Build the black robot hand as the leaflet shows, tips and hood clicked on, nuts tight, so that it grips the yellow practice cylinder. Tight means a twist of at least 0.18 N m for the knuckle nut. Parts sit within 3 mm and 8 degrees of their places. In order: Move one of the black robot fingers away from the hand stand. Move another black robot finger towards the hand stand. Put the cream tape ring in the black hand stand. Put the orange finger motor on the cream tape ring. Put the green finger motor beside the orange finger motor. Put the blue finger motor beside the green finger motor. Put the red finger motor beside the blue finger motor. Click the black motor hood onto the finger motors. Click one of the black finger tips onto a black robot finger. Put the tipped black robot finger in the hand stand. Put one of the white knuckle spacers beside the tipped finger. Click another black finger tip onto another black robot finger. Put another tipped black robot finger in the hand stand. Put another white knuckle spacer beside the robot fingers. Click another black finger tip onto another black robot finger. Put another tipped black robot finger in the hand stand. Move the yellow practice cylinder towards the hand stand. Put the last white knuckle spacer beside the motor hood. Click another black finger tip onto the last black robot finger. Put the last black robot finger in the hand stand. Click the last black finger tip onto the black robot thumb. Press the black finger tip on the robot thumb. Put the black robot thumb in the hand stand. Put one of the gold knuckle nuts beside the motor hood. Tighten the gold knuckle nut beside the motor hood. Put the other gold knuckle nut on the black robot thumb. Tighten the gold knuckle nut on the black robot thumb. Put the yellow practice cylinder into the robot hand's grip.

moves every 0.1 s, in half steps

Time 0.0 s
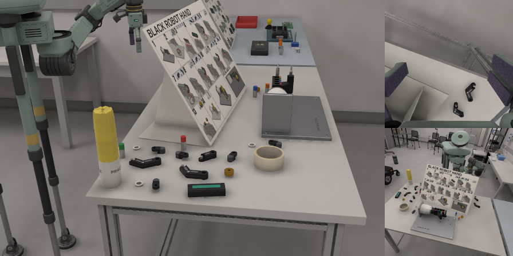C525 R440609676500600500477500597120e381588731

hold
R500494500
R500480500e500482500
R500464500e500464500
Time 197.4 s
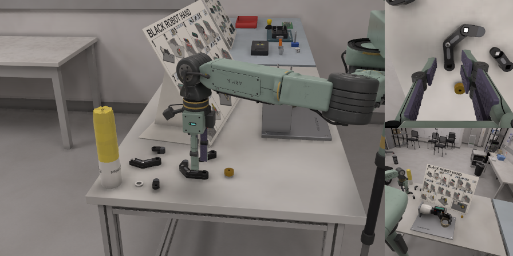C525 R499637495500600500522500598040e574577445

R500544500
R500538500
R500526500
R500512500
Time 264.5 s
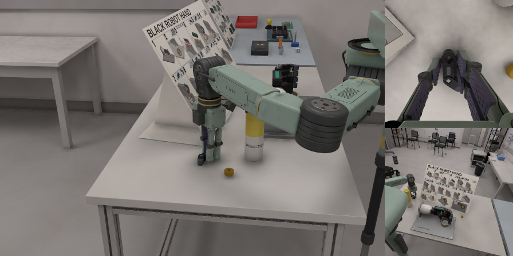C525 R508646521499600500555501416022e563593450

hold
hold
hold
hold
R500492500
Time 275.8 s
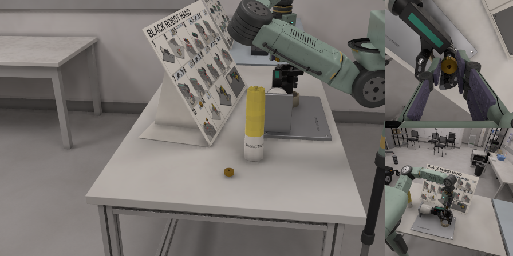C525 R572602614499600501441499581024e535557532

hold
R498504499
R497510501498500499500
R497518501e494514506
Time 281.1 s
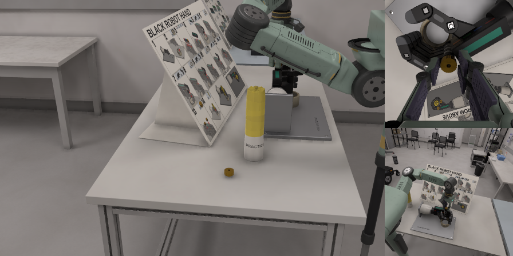C525 R571607614500600500441500420030e533560533

R502500501500394500500e500502500
R502498501500392500500e501496498
R500500500500390500500e502494497
R497500501500392500500e498502499
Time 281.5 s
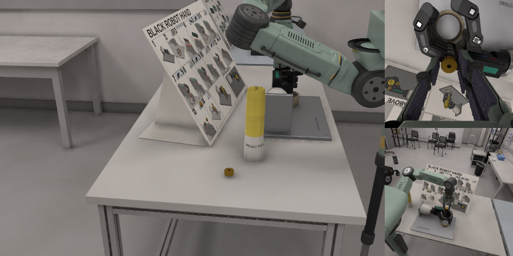C525 R572607614500600500507500400030e534559533

R499500502500392500500e501498498
R500500500502392501500e499504502
R500500500502394501500e497506501
R500500500500390500500e500500500
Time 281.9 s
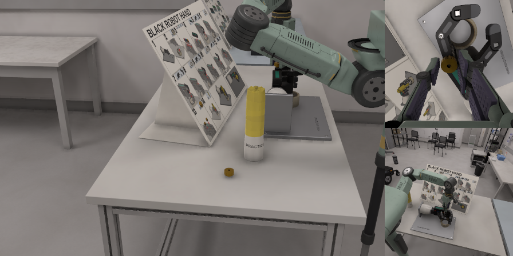C525 R571607614500600500583500445030e533560533

R498500499500394500500e499504502
R500500500500394500500e500500500
R500500500500394500500e499502502
R500500500500392500500e504492498
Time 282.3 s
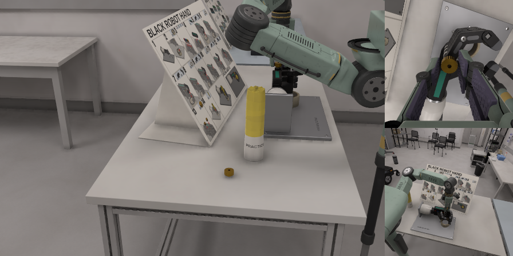C525 R571607614500600500597500522030e533560533

R500500500500394500500e501496498
R501498498500392500500e500500500
R500500500500394500500e500500500
R500500500500394500500e499504502
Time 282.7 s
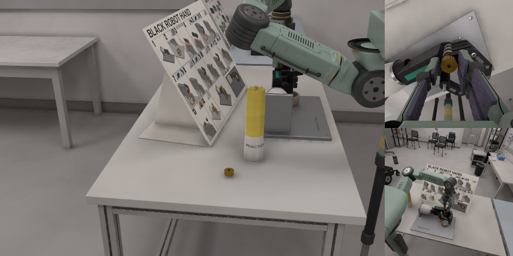C525 R571607614500600500560500580030e533560533

R500500500500392500500e500500500
R500500500500394500500e499502502
R500500500500394500500e505488496
R500500500500394500500e505490496
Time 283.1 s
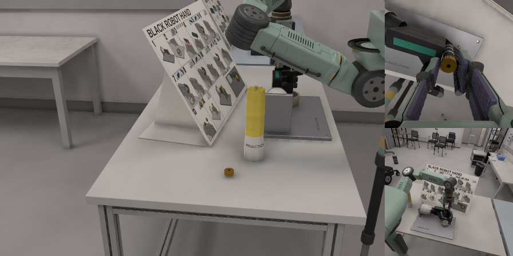C525 R571607614500600500473500596030e534559533

R500500500500418500470e501498498
R500500500500458500500
hold
hold
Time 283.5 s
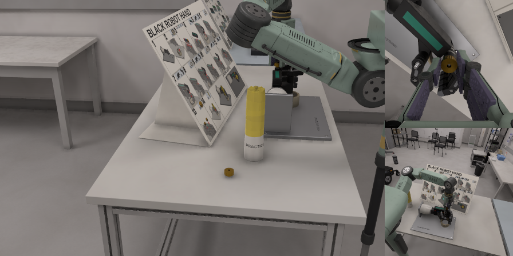C525 R571607614500600500439500580024e534558532

hold
hold
R499500502500526500500
R499500502500568500500e486534513
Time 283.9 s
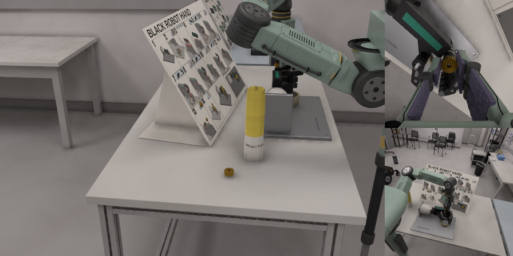C525 R571607614500600500441500581024e534559533

R499500502500598500500
R499500502500610500500
R499500502501610498500
R499500502501610498500e494520506
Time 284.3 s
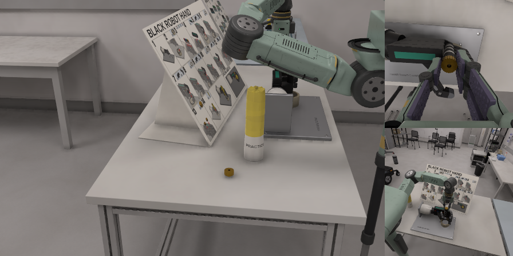C525 R571607614500600500520500598024e530568537

R500500500500608500500e502494497
R500500500500612500500e500500500
R500500500500610500500e500500500
R500500500500608500500e500500500
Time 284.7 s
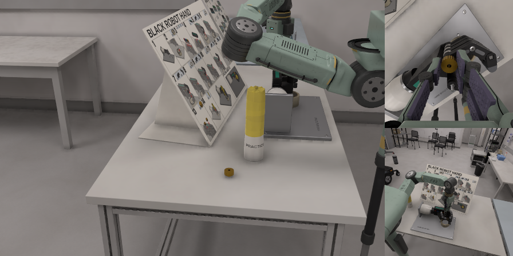C525 R571607614500600500585500553024e530568537

R500500500500610500500e502494497
R500500500500612500500e499504502
R500500500500608500500e500500500
R500500500500608500500e501496498
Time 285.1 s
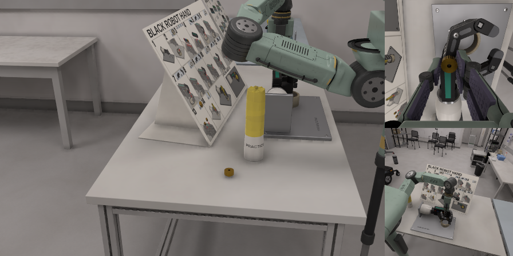C525 R571607614500600500599500483024e531568537

R500500500500610500500e501496498
R500500500498608499500e499502502
R500500500498608499500e499504502
R500500500500608500500e500496496
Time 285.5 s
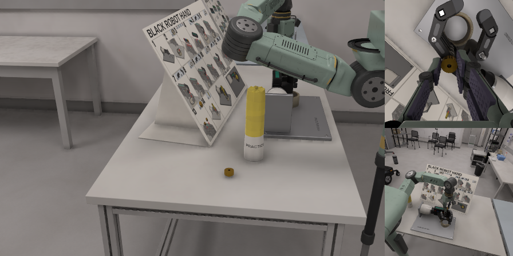C525 R571607614500600500554500416024e531568537

R498500499500608500500e498502499
R498500499500608500500e500500500
R498500499500608500500e500502500
R498500499500610500500e502494497
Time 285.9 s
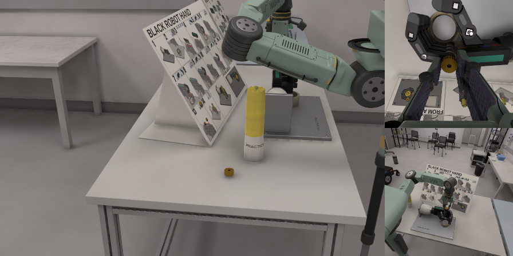C525 R571607614500600500467500406024e530568536

R498500499500610500500e499504502
R498500499500608500500e500500500
R498500499500610500500e498508503
R498500499500612500500e500500500
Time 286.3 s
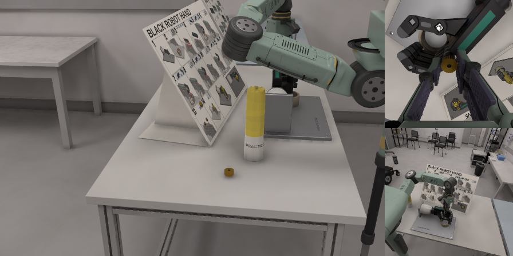C525 R572607614500600500413500451024e530569537

R497500501500610500500
R497500501500608500500e493528512
R497500501500584500500
R497500501500540500500
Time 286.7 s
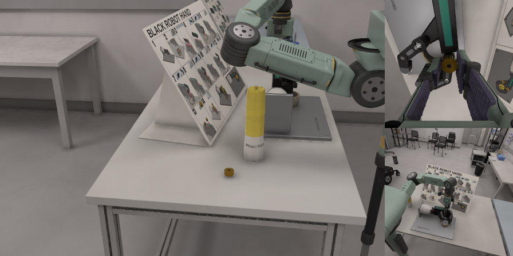C525 R571607614500600499406500534024e529573539

hold
hold
R499500502502500501514
R499500502502500501506
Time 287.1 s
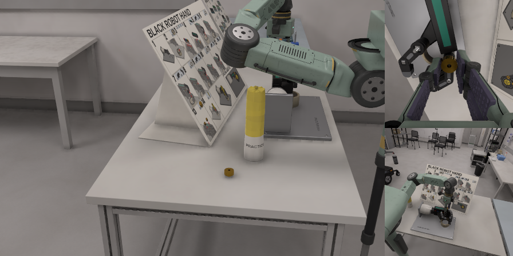C525 R571607614500600500408500539024e529574539

hold
R500500500
R500500500500492500500
R500500500500454500500
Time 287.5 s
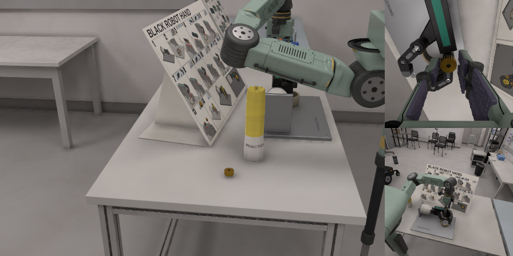C525 R571607614500600500407500537030e529574539

R500500500500414500500
R500500500500394500500
R500500500500390500500
R500500500500388500500
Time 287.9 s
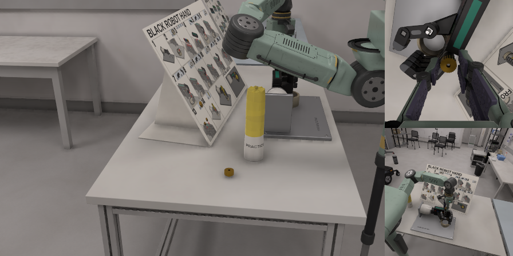C525 R571607614499600500403499476030e531565535

R500500500500390500500
R500498500501392498500e507480488
R500498500501392498500e499502497
R500500500500390500500e499500497
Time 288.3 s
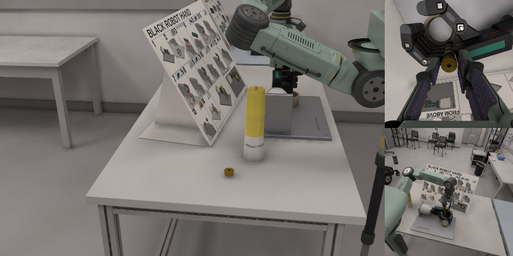C525 R571607614500600500462500408030e533560533

R500500500500392500500e499504502
R501500498500390500500e499500497
R500500500500392500500e500500500
R500500500500392500500e499504502
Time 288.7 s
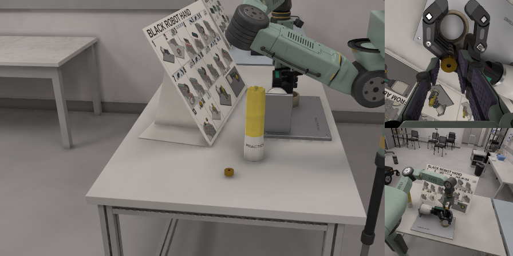C525 R571607614500600500541500409030e533560533

R500500500500392500500e500500500
R500500500500390500500e499502502
R500500500499390502500e500500500
R500500500500390500500e500502500
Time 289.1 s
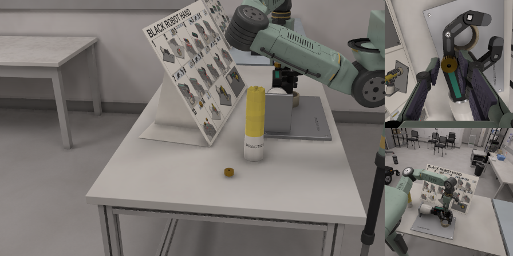C525 R571607614500600500595500468030e533560533

R500500500500390500500e502492497
R500500500500390500500e501494498
R500500500500392500500e500502500
R500500500500392500500e501498498
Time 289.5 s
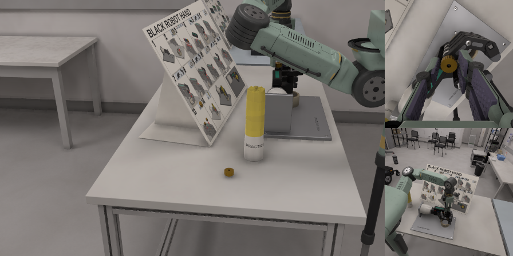C525 R571607614500600500593500538030e533560533

R500500500500390500500e499502502
R500500500500390500500e500500500
R500500500500392500500e500502500
R500500500500394500500e499504502
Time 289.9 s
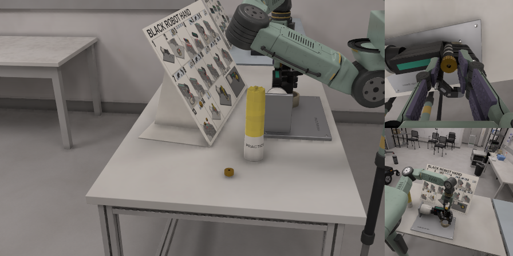C525 R571607614500600500525500597030e533560533

R500500500500392500500e502496501
R500500500500392500500e503494499
R500500500500398500470e503494499
R500500500500436500500
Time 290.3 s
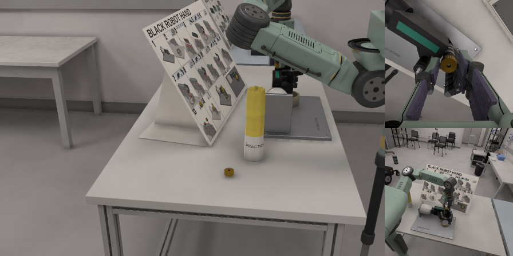C525 R571607614500600500449500586030e534559533

R500500500500476500500
hold
hold
hold
